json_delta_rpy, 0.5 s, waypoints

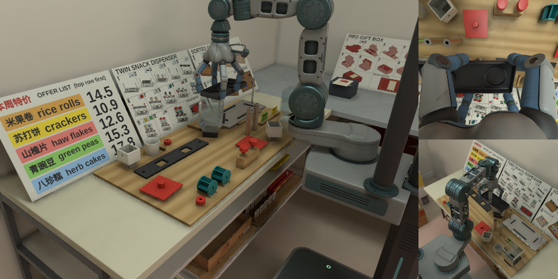R 518 127 223, 0 1 -100, 68 73 0, 112, tips 0 -65 157, 65 0 158, 0 66 158, -66 0 158. Base. Camera -133 1082 607, 52 -72 -45, -81 -59 2

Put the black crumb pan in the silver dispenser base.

{"arm": {"position": {"x": 64.6, "y": -185.8, "z": 9.7}, "rotation": {"roll": -0.1, "pitch": -0.1, "yaw": -1.8}, "grip": 0.60, "thumb": {"thumb_x": 0.0, "thumb_y": 22.1, "thumb_z": -2.2}, "index": {"index_x": -34.6, "index_y": 0.0, "index_z": -5.0}, "middle": {"middle_x": 0.0, "middle_y": -34.9, "middle_z": -5.1}, "ring": {"ring_x": 35.9, "ring_y": 0.0, "ring_z": -5.1}}}
